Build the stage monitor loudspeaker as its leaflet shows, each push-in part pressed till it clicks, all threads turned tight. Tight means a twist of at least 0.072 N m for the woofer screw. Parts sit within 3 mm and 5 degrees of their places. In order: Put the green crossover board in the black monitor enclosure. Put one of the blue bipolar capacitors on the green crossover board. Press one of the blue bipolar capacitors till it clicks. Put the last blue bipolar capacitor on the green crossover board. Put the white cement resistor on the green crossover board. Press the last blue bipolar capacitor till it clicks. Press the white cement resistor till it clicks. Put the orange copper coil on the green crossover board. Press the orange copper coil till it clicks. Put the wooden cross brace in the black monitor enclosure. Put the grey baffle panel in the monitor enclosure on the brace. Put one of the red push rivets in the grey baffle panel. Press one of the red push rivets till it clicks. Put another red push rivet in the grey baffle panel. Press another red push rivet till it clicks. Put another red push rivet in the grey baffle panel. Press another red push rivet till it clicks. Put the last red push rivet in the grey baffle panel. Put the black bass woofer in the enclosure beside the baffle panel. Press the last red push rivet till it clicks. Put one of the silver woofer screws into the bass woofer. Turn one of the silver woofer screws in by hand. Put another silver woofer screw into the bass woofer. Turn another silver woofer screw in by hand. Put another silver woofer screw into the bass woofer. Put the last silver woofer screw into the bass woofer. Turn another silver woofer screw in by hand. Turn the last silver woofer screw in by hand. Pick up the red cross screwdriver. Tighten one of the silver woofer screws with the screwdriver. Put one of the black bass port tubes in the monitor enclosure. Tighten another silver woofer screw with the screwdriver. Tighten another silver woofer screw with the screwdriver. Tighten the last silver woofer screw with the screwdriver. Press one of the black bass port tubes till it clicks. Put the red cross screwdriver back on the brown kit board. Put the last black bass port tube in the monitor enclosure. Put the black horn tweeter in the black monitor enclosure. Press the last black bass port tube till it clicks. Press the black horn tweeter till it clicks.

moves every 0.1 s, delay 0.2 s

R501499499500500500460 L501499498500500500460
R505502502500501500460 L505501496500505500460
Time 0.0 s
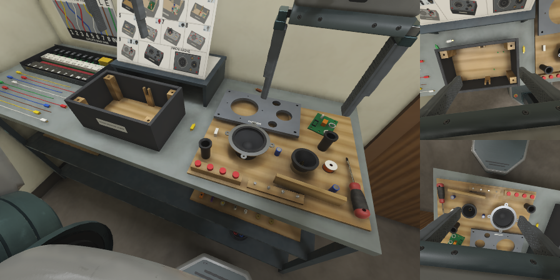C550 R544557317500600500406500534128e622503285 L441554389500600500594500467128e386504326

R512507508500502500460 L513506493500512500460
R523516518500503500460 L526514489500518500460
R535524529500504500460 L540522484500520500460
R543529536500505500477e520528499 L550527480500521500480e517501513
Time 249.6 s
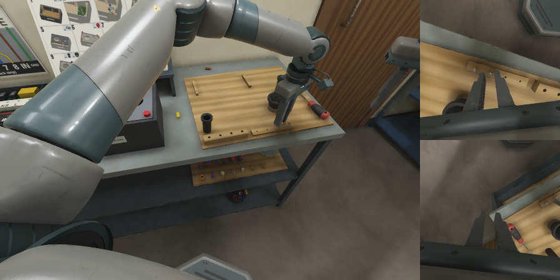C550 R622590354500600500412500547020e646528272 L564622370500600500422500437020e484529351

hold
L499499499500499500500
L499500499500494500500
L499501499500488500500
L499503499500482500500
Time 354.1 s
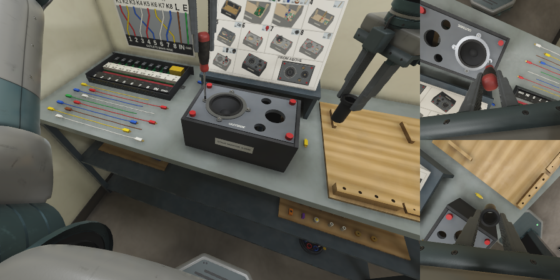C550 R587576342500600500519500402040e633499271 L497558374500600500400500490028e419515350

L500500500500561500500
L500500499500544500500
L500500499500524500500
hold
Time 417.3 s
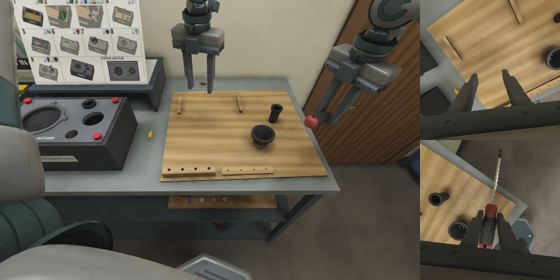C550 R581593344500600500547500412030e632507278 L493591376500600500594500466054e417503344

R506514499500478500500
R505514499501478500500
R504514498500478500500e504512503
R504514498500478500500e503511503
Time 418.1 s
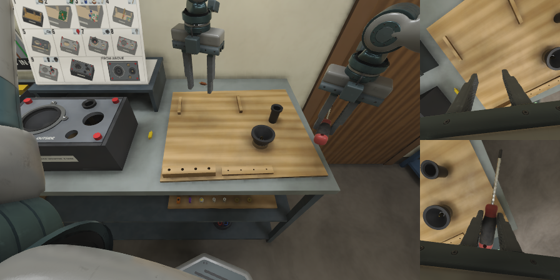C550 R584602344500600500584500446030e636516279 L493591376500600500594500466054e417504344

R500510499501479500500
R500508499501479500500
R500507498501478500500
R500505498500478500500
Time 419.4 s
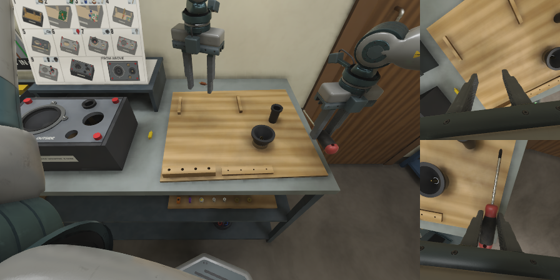C550 R585610344500600500599500510030e639524280 L493591376500600500594500466054e417503344

R497526499e498514508
R498529499e500518507
R499531499
R500531498
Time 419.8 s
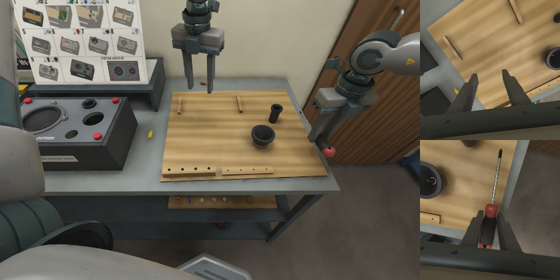C550 R584615344500600499599500510030e638526281 L493591376500600500594500466054e417503344

R500528499
R500523499
R500514499
hold
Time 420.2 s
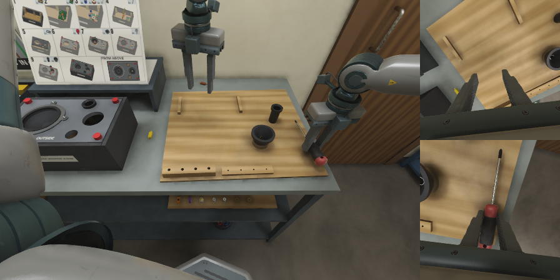C550 R584625344500600499599500510030e638532283 L493590376500600500594500466054e417503344

hold
R500500499501500500510
hold
hold
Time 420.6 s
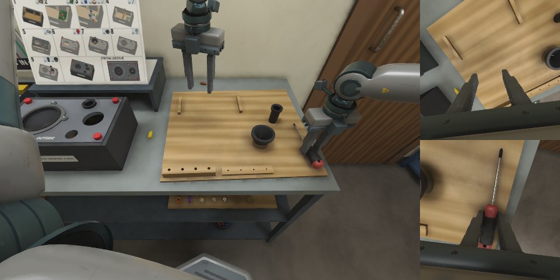C550 R584630344500600500599500510030e638534284 L493590376500600500594500466054e417503344

R500499499500500500500
hold
hold
R500489499 L508500500
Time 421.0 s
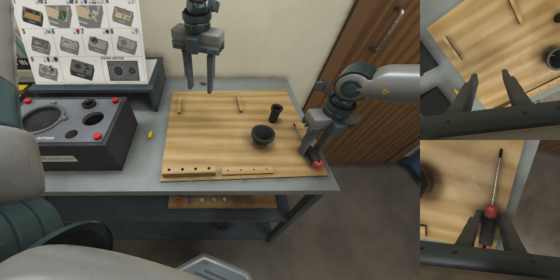C550 R584630344500600500599500510040e638534284 L493590376500600500594500466054e417503344

R500477499 L520502500
R501458498 L537505501
R501445495e500470489 L551507502e551503513
R504437487e504465482 L560509503e560505513
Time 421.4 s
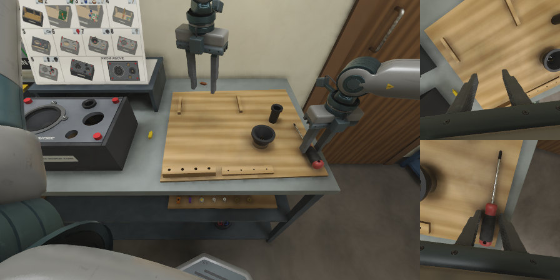C550 R584625344500600500599500510040e639533283 L497591376500600500594500466054e419504344

R507437477500500500540e508466475 L563509503e564507512
R511443465500500500540e514472467 L563509503e563511510
R513451459499500500535 L562509503e563514507
R512462461 L562510503e562516504
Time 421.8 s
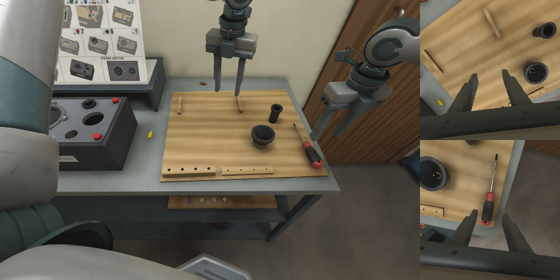C550 R586604339500600501599500510070e640521277 L518595378500600499594500466054e438505349

R509473470 L562510504e564519502
R504485482 L562510505e565521499
L562511504e565524496
L559514504e562528494
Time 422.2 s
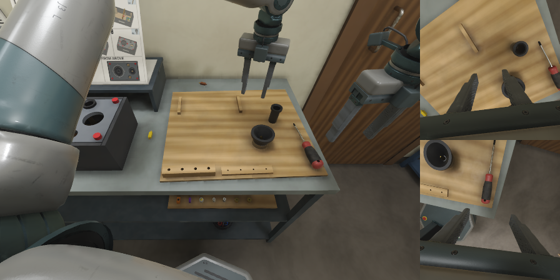C550 R590591327500600500599500510090e646514264 L540598380499600499594500466054e460509351

L552519503e557531493
L534523502e539528496
L516524501e521521499
L502516501e507513502
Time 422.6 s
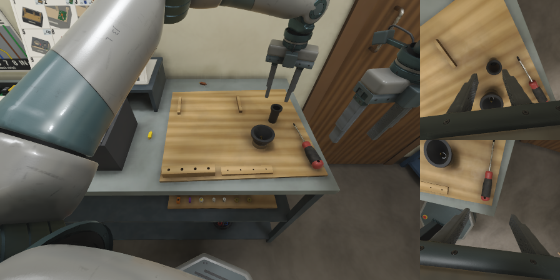C550 R590591326500600500599500510090e646513263 L560604381499600499594500466054e481518349

L498507500
hold
hold
hold
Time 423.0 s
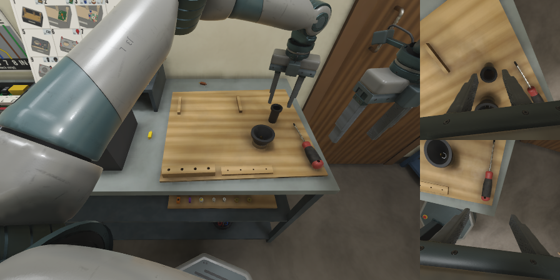C550 R590591326500600500599500510090e646513263 L563609382500600500594500466054e486522349

hold
hold
L498499500
R498498500 L497499500
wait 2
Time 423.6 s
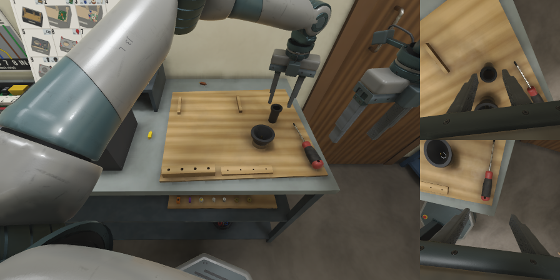C550 R590591326500600500599500510090e646513263 L563609382500600500594500466054e486522349

hold
hold
L497505499
L496512499
L496518499
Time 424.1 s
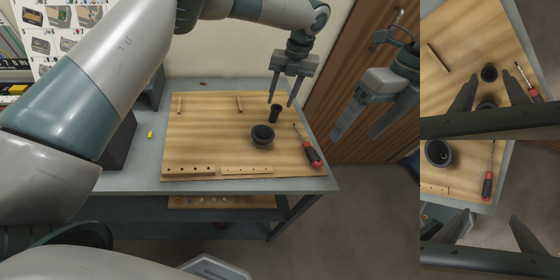C550 R590591326500600500599500510090e646513263 L562609382500600500594500466054e485522349

L498518499
L498511499
L499504499
L499500499
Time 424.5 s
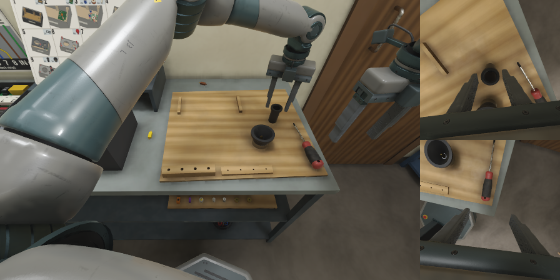C550 R590590326500600500599500510090e646513263 L562615382500600500594500466054e485525350

hold
hold
L499499499500500500460
L499499499500500500460
L499499499500500500460
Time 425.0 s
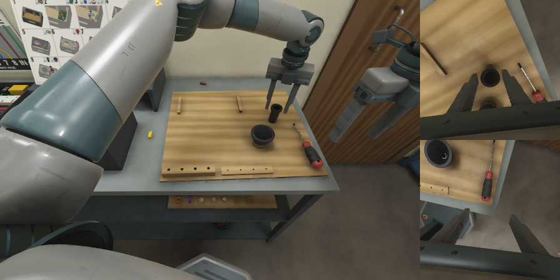C550 R590590326500600500599500510090e646513263 L562616382500600500594500466054e485526350

L498499499500500500490
L498499499500500500490
L498499499500500500490
hold
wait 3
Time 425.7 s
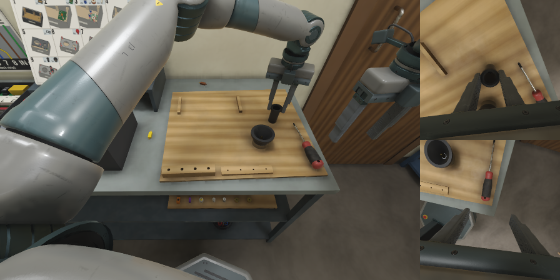C550 R590591326500600500599500510090e646513263 L561616382500600500594500466040e485526350

L498490500
R498500500 L495480500500499500500
R492502503 L483469504e486482500
R484504508 L468464507500498500500e472476502
R471508517 L454464512500498500500e461476505
R460512524 L447466514500497500500e454478505
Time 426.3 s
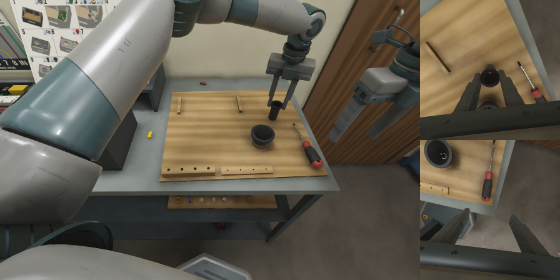C550 R589591326500600500599500510090e645513264 L560611382500600500594500467040e483523350

R453514529 L444469514e453481504
R451515530 L444470514499498500500e453482502
R450515530 L444470513499498500500
R450515529 L445469513
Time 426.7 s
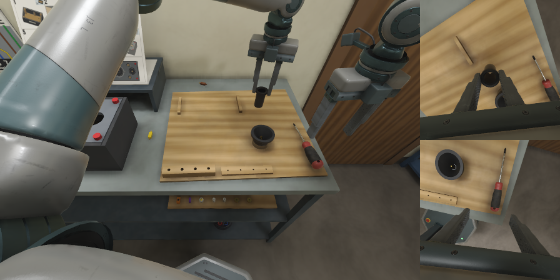C550 R578595334500600499599500510090e637513275 L543599387500600501595500470040e467513351

R450516529 L445469513500498501500
R451517529 L445469514500498501500e460489495
R455521527 L446469514500497501500e462489494
R462525524 L448471513e464490493
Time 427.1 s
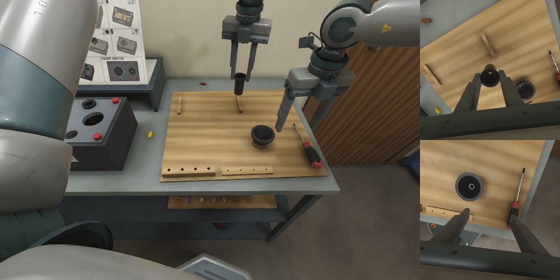C550 R560601344500600499599500510090e624516291 L524589391500600500596500471040e449508351

R475526515 L457476510500498500500
R488524507 L469482507
R498515501 L483489503500499501500
hold
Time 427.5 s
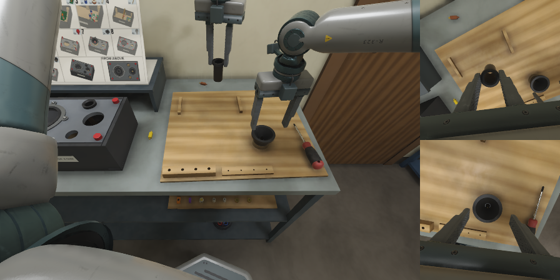C550 R547609353500600499599500510090e611521302 L506579396501600500597499474040e436504348

hold
hold
hold
hold
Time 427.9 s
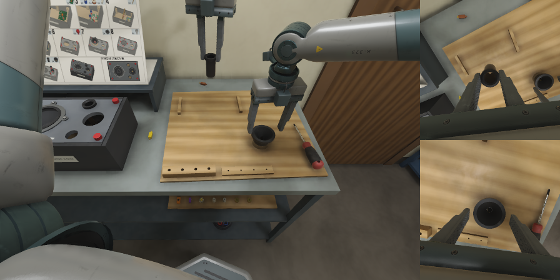C550 R546613354500600499599500510090e610523303 L501577397500600500597500475040e433503347

hold
R501499498 L502499498
R502499498
L502499498
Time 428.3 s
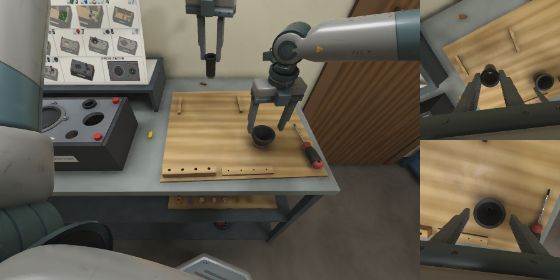C550 R546613354500600500599500510090e611523303 L502577397500600500597500475040e433503347

hold
hold
hold
R499506498
R498512498
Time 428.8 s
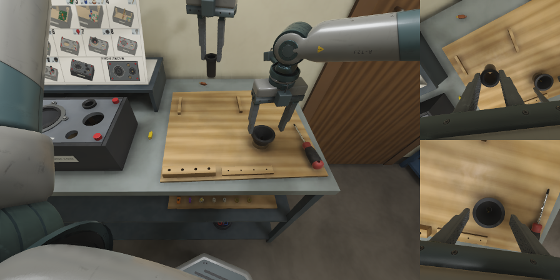C550 R546613353500600500599500510090e611523303 L502577397500600500597500475040e433503347

R498517498
R499517499
R499512499
hold
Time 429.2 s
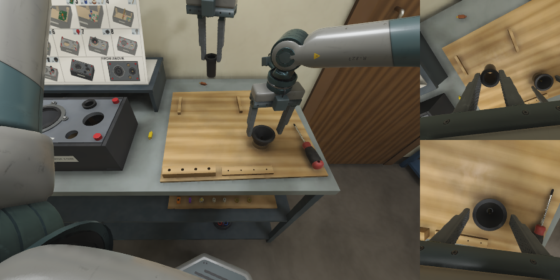C550 R546618353500600499599500510090e611525304 L502577397500600500597500475040e433503347

R500500499
hold
hold
R501499499501500500460
R501499499501500500460
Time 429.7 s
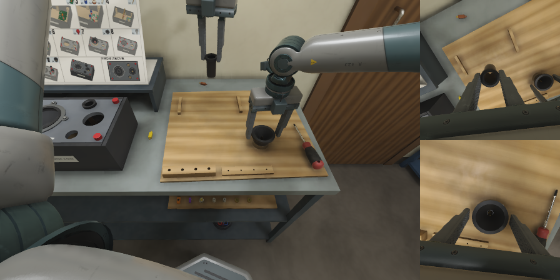C550 R545620353500600499599500510090e610527304 L502577397500600500597500475040e433503347

R500499499500500500460
R500499499500500500490
R500499499500500500490
R500499499500500500490
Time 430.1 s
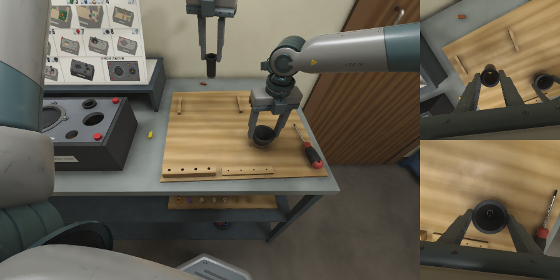C550 R545620353500600500599500510077e611527304 L502577397500600500597500475040e433503347

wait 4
R501490499
R504480499500501500500e501487495 L501499497
R516468500501502500500e509482489 L505499489
R529461500500502500500e517481483 L511498479
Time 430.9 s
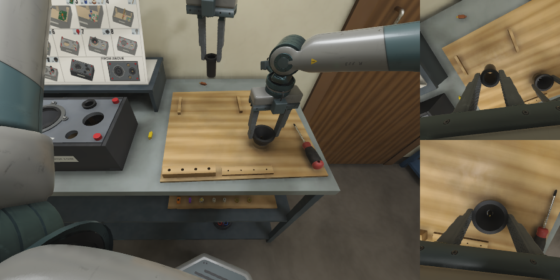C550 R546619353500600500599500510077e610527304 L502577397500600500597500475040e433503347

R542459501500502500500 L521498463
R549461501500503500500 L529498451e510487494
R552463502 L533499443e514484492
R553463502500503500500 L534499440e517484492
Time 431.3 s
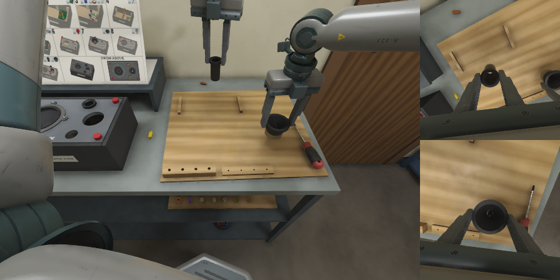C550 R554607354500600500600500508077e616520298 L505576391500600500597500475040e433501346

R552463502 L534499439e520485493
R552464502500503500500 L533499440e522486493
R551464503 L533499440e525486492
R549466502500503499500 L532499442e527487491
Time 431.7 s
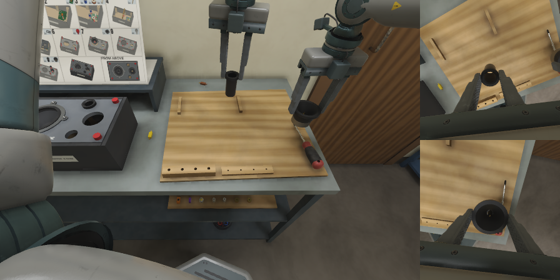C550 R574593355499600500600501505077e625516289 L519576369499600501597501475040e438495343

R541471502500502499500 L527498451e524489492
R529479501 L519499464e519493495
R516488500 L510499480
hold
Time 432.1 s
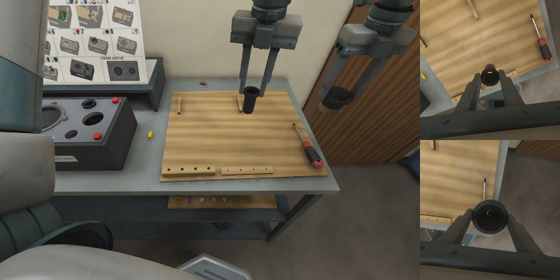C550 R590582357499600500600501502077e631512282 L529576350499600500597501475040e446489340

hold
hold
L499499499
hold
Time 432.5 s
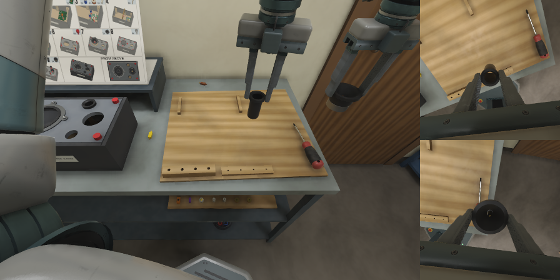C550 R593580357500600500600500502077e632512281 L531576347500600500597500475040e449488338

hold
hold
R498499500 L498499499
hold
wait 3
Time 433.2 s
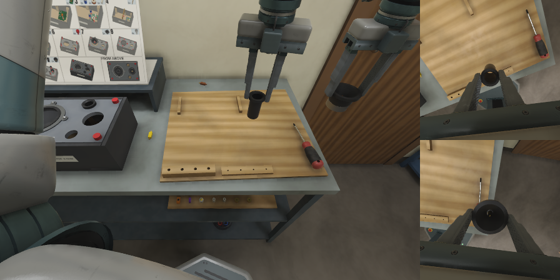C550 R593580357500600500600500502077e632512281 L531576347500600500597500475040e449488339

B499503504
B496511514
R497498499 B492522528
B488533543
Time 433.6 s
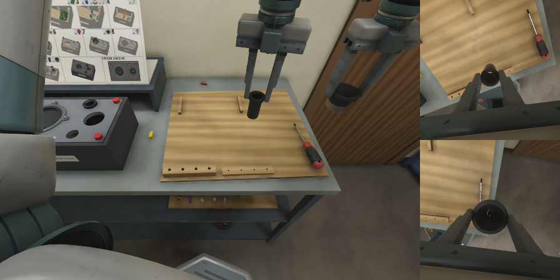C550 R593581357500600500600500502077e632512281 L531576347499600500597501475040e449488339

B484543556
L495499500 B481550565
B479554571
B478556575
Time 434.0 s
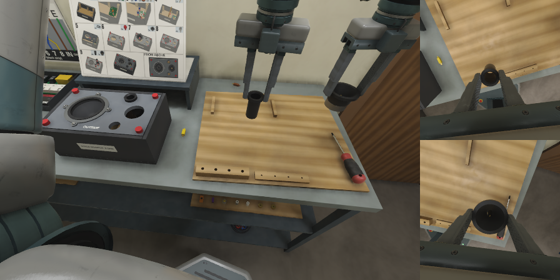C550 R592581357500600500600500502077e635511278 L530576347499600500597501475040e453488339

B478555575
R500498498 B479552571
B481547564
B484540554
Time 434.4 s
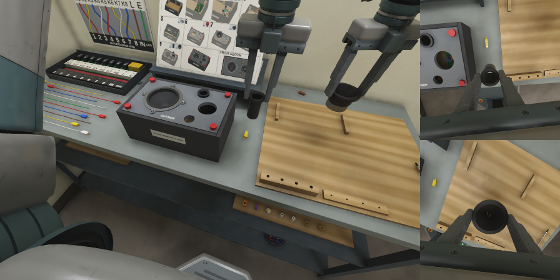C550 R593580357500600499600500502077e637512277 L531576347500600500597500475040e455488339

B489531541
R504500498501501501500 B493520526
B497508512
hold
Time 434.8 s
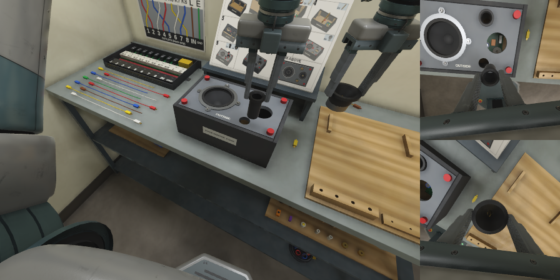C550 R594580357501600500600499502077e635512280 L532576347500600500597499475040e453488339

hold
hold
hold
hold
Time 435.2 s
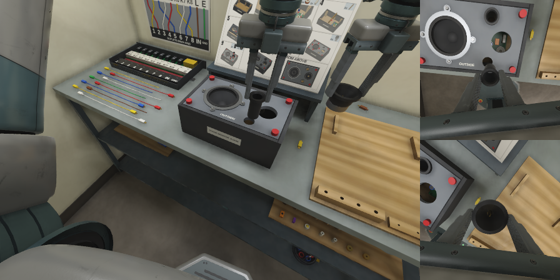C550 R593581357499600500600501501077e631512281 L531577347499600500597501475040e448488339

hold
hold
hold
L500502505
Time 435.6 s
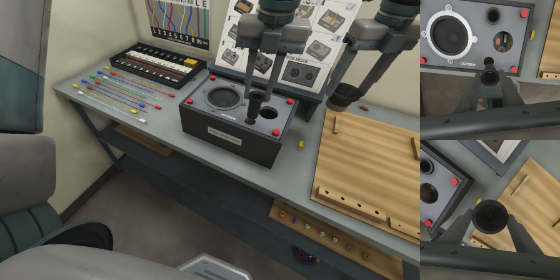C550 R593580357500600500600500501077e632512281 L531576347500600500597500475040e449488339

L500505510500499500500
L500512510
L500517505
L500514501
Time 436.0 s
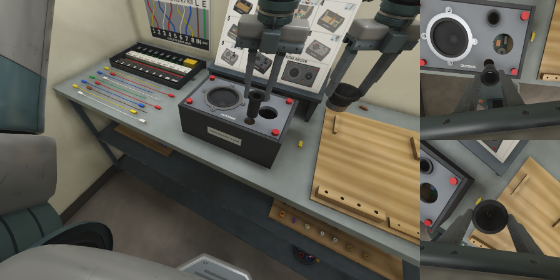C550 R593580357500600500600500501077e632512281 L531578349500600500597500476040e449489339

L500507499501500499500
hold
hold
hold
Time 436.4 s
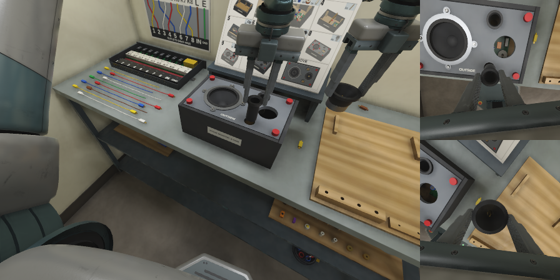C550 R593581357500600500600500501077e632512281 L531582350500600500597500476040e450491341

L498504499
L497509499
L497511499
L498509499
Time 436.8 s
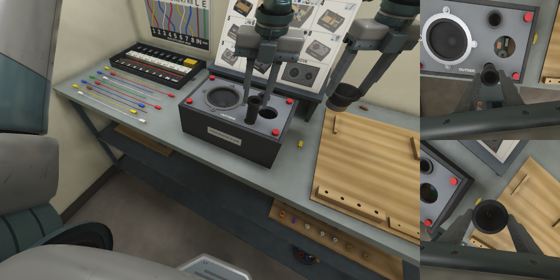C550 R593580357500600500600500501077e632512281 L531583350500600500597500476040e450491341

L499507499
L499506499
hold
hold
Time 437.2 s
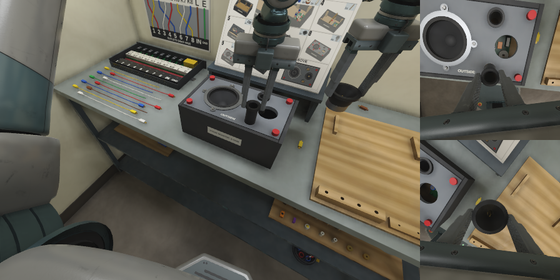C550 R593581357500600500600500501077e632512281 L531587350500600500597500476040e450493342

hold
hold
L499507499e505503502
L499515499e506506504
L499525499e508511507
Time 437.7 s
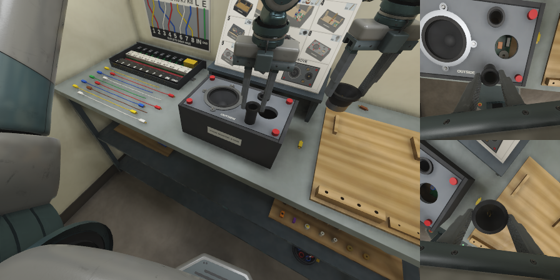C550 R593580357500600500600500501077e632512281 L531587350500600500597500476040e450493343

L499529499e508515509
L499527499e508515508
L499519499
L500510499
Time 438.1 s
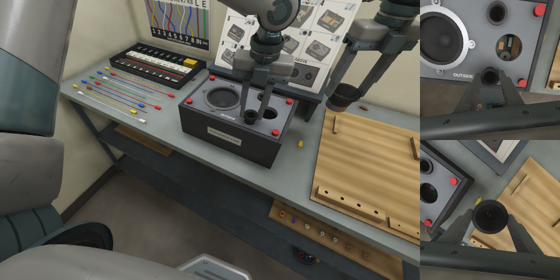C550 R593581357500600500600500501077e632512281 L531596350500600500597500476040e452496344

L499503499500500500510
L499501499
L499499499
L499496499
